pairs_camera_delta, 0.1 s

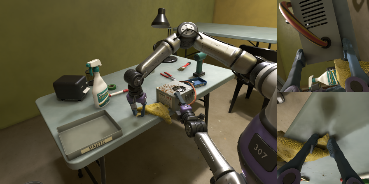R 3 106 911, 11 80 59, -92 -14 36, 23. L 200 57 917, -18 -46 87, 7 88 48, 89. Camera 548, -7 -87 -48

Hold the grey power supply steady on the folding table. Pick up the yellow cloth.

R: position x=+1 y=+1 z=+2 rotation rx=+0.0 ry=+0.2 rz=-0.4 grip=-10 | L: position x=+0 y=+0 z=+0 rotation rx=+0.4 ry=-0.1 rz=+0.2 grip=-10
